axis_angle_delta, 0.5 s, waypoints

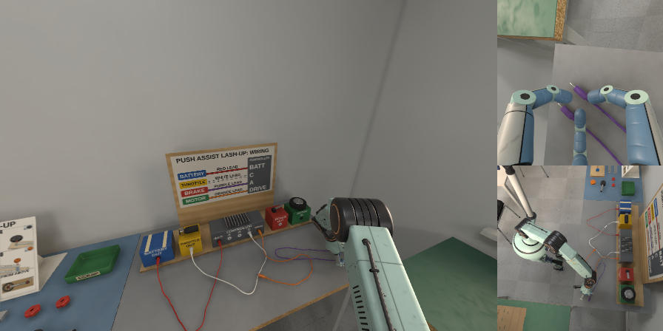R 432 -426 30, -19 -48 -85, 32 79 -52, 26, tips 0 -21 133, 18 10 133, -18 11 132. Base. Head -19 23. Camera 61 179 739, 87 -30 -39, -33 -94 0

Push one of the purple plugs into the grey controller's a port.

position: 0.2 -0.5 -0.6; rotation: 0.02 0.01 -1.00 0.9; gripper: 2.6; thumb: 0.0 0.0 0.0; index: 0.0 0.0 0.0; middle: 0.0 0.0 0.1
base: 0.0 0.0 0.0
head: -0.1 -0.1
